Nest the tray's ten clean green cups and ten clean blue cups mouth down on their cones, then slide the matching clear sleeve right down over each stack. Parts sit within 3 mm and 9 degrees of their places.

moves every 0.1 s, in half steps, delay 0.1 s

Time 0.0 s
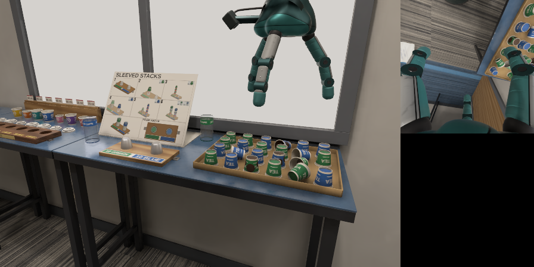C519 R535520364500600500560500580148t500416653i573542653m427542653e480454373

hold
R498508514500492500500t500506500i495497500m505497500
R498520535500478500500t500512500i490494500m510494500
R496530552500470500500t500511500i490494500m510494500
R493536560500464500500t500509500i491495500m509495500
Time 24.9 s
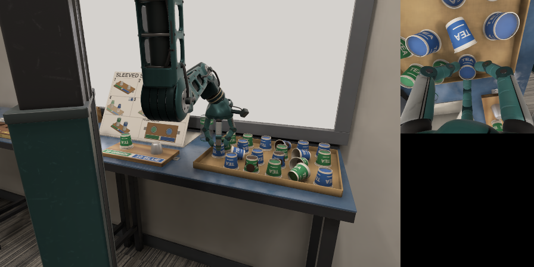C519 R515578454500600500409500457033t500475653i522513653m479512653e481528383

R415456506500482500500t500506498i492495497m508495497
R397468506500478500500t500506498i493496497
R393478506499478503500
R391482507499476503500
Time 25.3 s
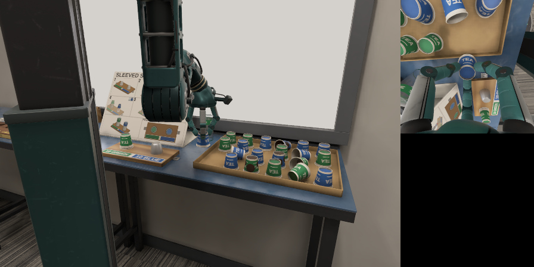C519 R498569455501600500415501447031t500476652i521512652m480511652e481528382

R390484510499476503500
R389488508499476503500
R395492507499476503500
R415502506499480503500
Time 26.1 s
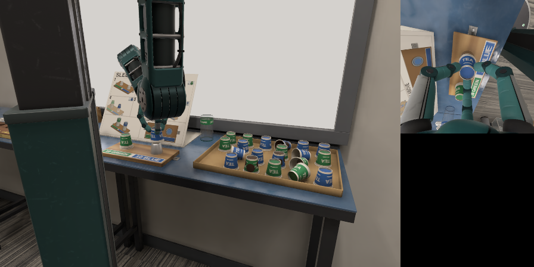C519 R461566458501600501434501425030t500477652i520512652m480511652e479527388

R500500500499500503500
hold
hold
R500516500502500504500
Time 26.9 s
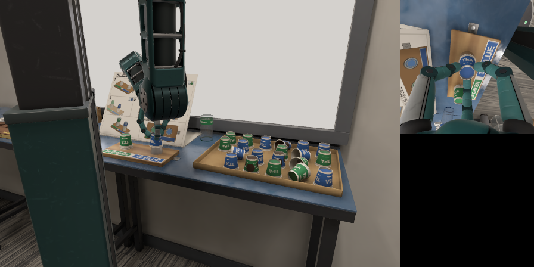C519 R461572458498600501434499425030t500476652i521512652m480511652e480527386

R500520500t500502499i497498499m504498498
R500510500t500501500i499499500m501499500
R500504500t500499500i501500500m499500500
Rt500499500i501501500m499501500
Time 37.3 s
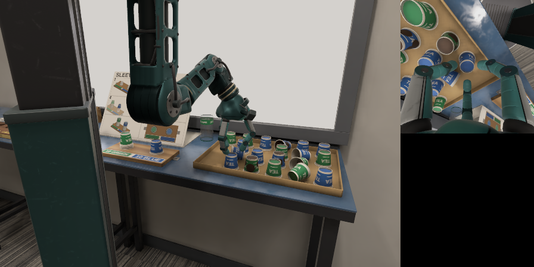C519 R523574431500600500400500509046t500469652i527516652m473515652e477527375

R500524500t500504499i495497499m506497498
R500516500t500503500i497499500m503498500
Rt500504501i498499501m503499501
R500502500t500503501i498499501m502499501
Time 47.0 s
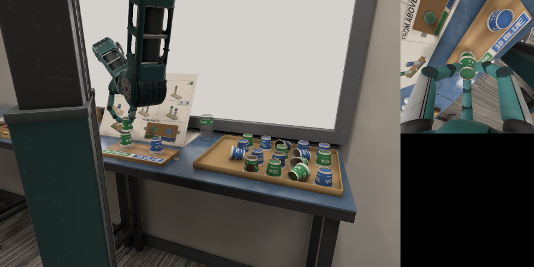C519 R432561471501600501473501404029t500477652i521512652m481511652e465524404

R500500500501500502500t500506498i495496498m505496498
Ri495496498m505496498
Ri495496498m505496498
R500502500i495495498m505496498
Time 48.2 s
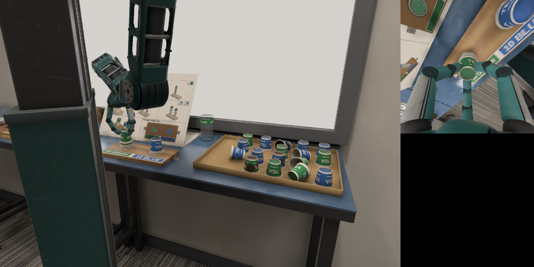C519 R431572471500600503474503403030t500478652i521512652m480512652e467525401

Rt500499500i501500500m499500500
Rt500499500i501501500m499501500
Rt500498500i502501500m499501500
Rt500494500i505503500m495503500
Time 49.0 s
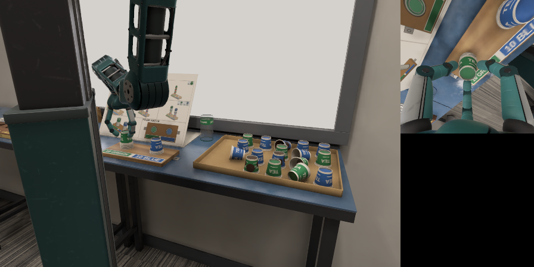C519 R431573471500600503474503403045t500470652i527516652m474515652e467525401

R500462500
R520454499500504500500
R550460496500512500500
R578476493500520500500
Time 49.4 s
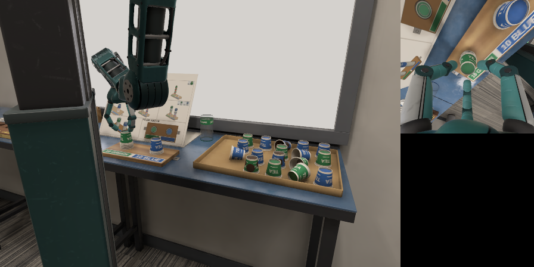C519 R432566471500600503473503404046t500469652i527516652m473516652e467525401

R596492493497526499500
R606502492497528499500
R607508494500530500500
R607510494500530500500
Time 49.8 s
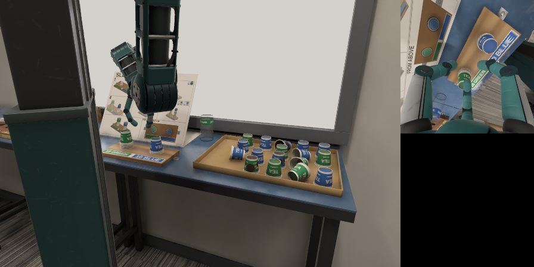C519 R452564469500600502457502410046t500469652i527516652m473516652e474526396

R606510492499530498500
R606510492499530498500
R607510494499532498500
R607510494499532498500
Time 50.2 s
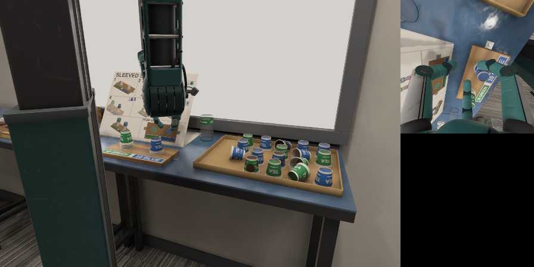C519 R475566467500600502437501422046t500469652i527516652m473516652e479527391

R605510493499532498500
R606512492499532498500
R607510494499532498500
R608508495499530498500
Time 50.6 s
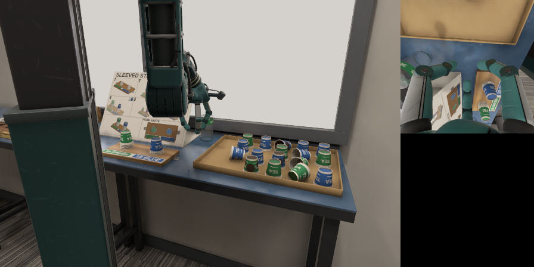C519 R498568466500600501420500440046t500469652i527516652m473516652e482527391

R607510494499530498500
R605512495499530498500
R604510495499528498500
R590510496499522498500
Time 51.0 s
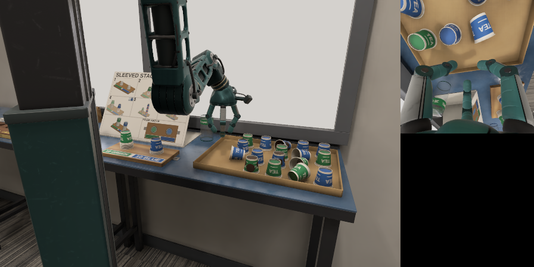C519 R522570464500600500409500459046t500469652i527516652m473516652e485527396

R566510497499516498500
R538508498501510497500
R516502501
hold
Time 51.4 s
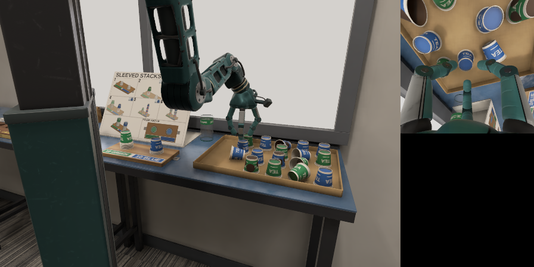C519 R537573463500600500404500472046t500469652i527516652m473516652e490525400

hold
R498504501500500500500
R497516499
R497528499t500502500i498499500m502499500
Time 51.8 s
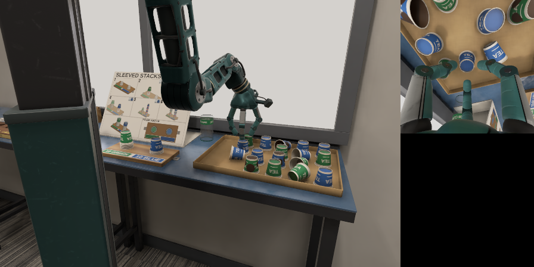C519 R537573463500600500404500472046t500469652i527516652m473516652e490525400

R500530500t500503499i497498499m504498499
R500524500t500502500i499499500m502499500
R500514500t500504500i496498500m504498500
R500506500
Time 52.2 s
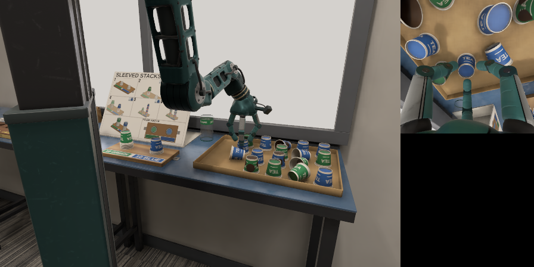C519 R537579463500600500404500472041t500471652i525515652m475514652e490526400

R500504500t500504500m504498500
R497500499t500504500i496498500m504498500
R490480498500498500500t500504500m504498500
R478460498500496500500t500501500i499500500m501500500
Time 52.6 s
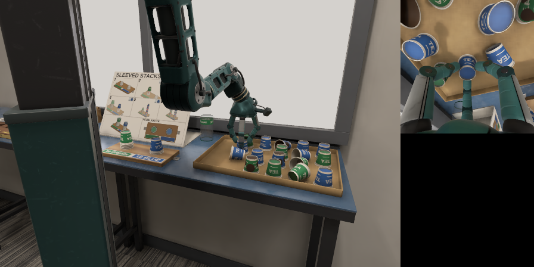C519 R536580463500600500404500472034t500475652i523513652m478512652e489526399

R449452497500490500500t500503499i496498498m505497498
R419456495500482500500t500505498i493496497m507496497
R401466493498478501500
R396476491498476501500t500506498m508496497
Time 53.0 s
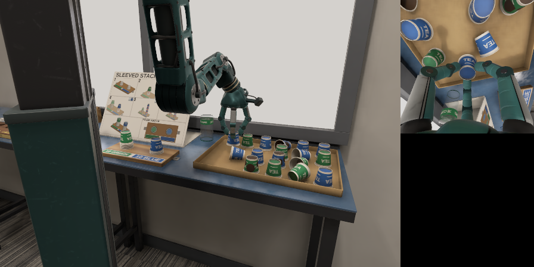C519 R526570463501600501406501465032t500476653i522512652m479512652e486527396

R394482492498474501500
R393484493499474503500
R393484493499472503500
R392484491501472502500
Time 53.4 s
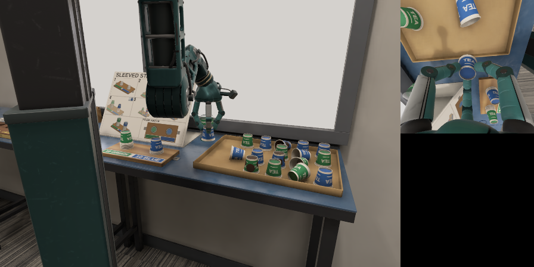C519 R503566461501600500415501448031t500476652i521512652m480512652e482527389

R393484493501472502500
R391486494499470503500
R393488493499470503500
R397490493499472503500
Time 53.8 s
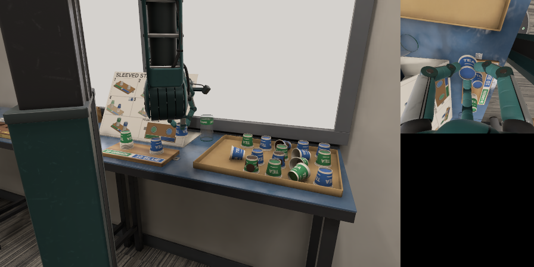C519 R480562459501600500428501431030t500476652i521512652m480511652e481528386

R416500494499476503500
R440508498498484501500
R468508499498492501500
hold
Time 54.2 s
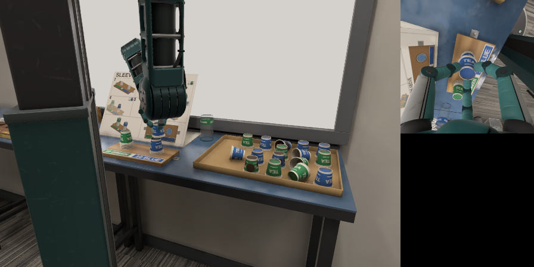C519 R462562458501600500441501420030t500477652i521512652m480511652e479527388

hold
R502500499501500502500
hold
R500502500
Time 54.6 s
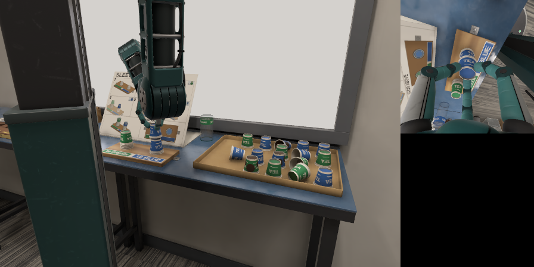C519 R461562458500600500442500419030t500477652i520512652m481511652e479527388

R500518500503500501500
R500536500505500502500
R500544500
R500542500
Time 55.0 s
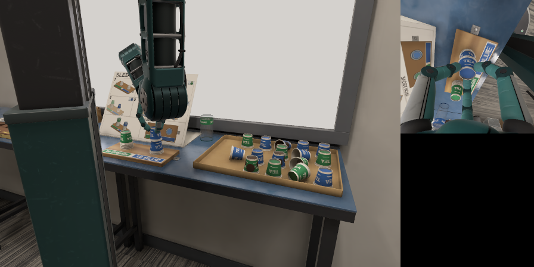C519 R461566458499600502441501419030t500477652i520512652m481511652e480528386

R500532500
R500522500t500504498i496497498m504497498
R500514500t500501499i499499499m502499499
R500508500t500499500i500500499m501500500
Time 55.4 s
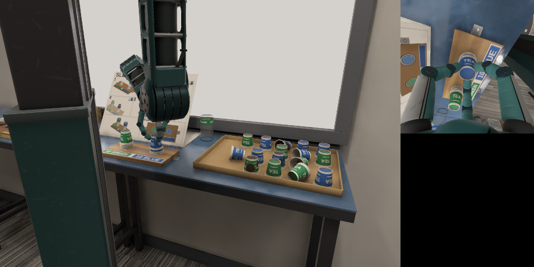C519 R461573458499600502441502419030t500477652i521512652m480511652e481528384

Rt500499500i501500500m499500500
Rt500498500i501501500m499501500
Rt500498500i502501500m498501499
Rt500495500i505503500m495503499
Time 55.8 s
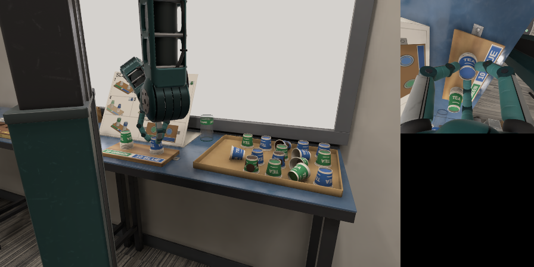C519 R461574458499600503441502419034t500475652i522513652m479512653e481528384

Rt500495500m494503500
Ri503502501
R500488500
R500468500
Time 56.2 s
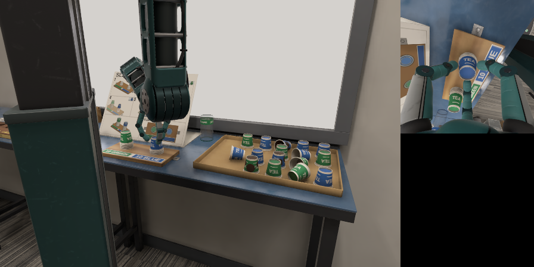C519 R461574458499600503441502419045t500469652i527515652m474515652e481528384

R513454504500504500500
R544458511500512500500
R574472520499518498500
R594490525499524498500
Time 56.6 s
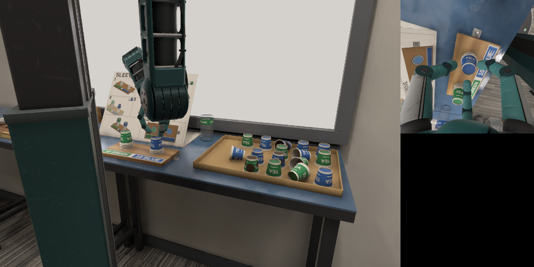C519 R465566459499600503438502421046t500469652i527516653m473516652e480528385

R604502527500528500500
R608510525500528500500
R608512525499526498500
R607510528499526498500
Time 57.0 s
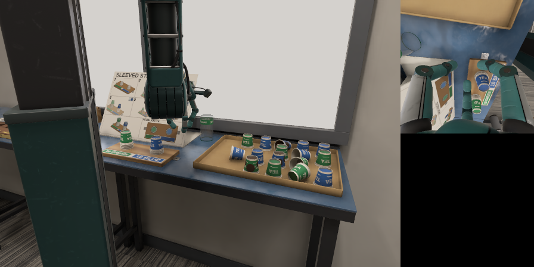C519 R487566464499600502424501435046t500469652i527516653m473516652e481527389

R607510528499524498500
R607512528499524498500
R607512528499522498500
R609512527499522498500
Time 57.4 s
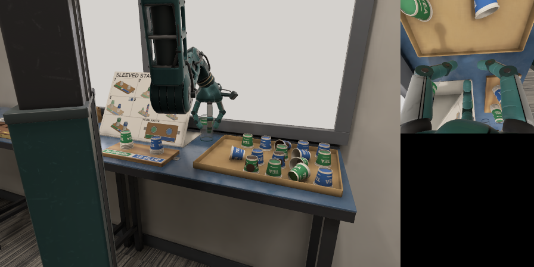C519 R510568470499600501414500450046t500469652i527516653m473516652e484526397

R607512528499520498500
R604512527501518497500
R594512525501516497500
R573512518499514498500
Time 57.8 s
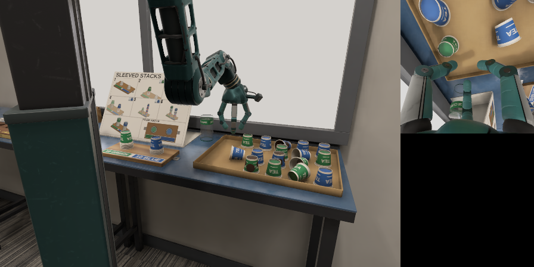C519 R533571476499600500407499463046t500469652i527516653m473516652e492523409

R545510513499508498500
R519504506
hold
R499500498502500499500
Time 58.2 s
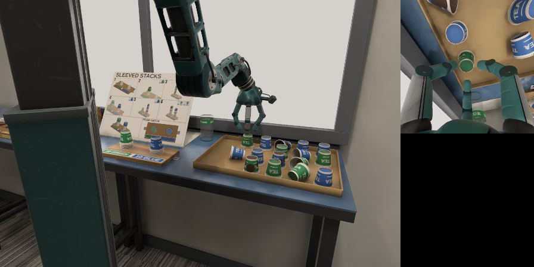C519 R544573478499600499405499469046t500469652i527516653m473516652e497520415

hold
R500508500
R502520499
R502530499t500501500i498499500m501499500
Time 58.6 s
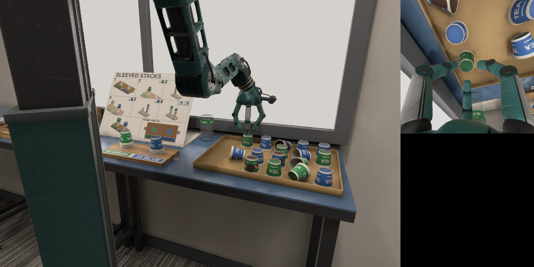C519 R544573478500600500405500469046t500469652i527516653m473516652e497520414

R502530499t500504499i494496498m505497498
R500522500t500504500i496498500m503498500
Rt500504500i496498500m503498500
R500504500t500503501i497498501m502499501
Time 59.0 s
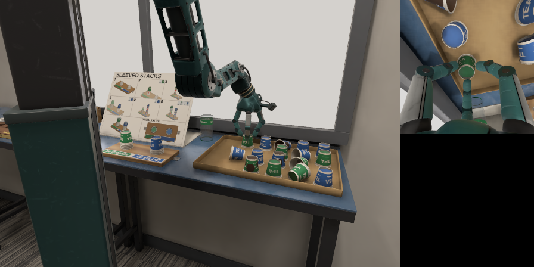C519 R544579478500600500405500469039t500472652i523513652m476514651e497520414

Rt500504500i496498500m503498500
R493496499t500504500i496498500m503498500
R478480498500496500500t500501500i499499500m501500500
R453468497500490500500t500504498i495497497m505497498
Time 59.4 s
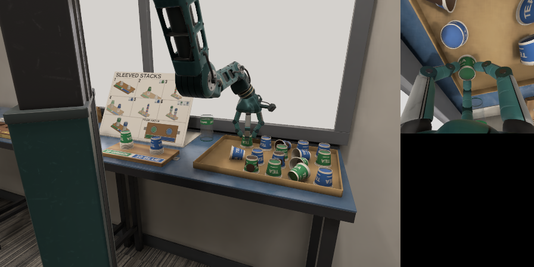C519 R543579478500600500405500469034t500475653i521512653m477513652e497520414

R423466495500484500500t500505498i492496496m507496497
R403472492500478500500
R397476493500476500500t500506498
R393480493498474501500
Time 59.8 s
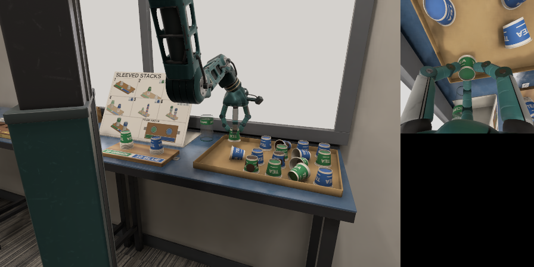C519 R529573477500600501409501459032t500476652i520511652m478513652e490523408

R393484493498474501500
R395484494499472503500
R395484494499472503500
R393484493501472502500
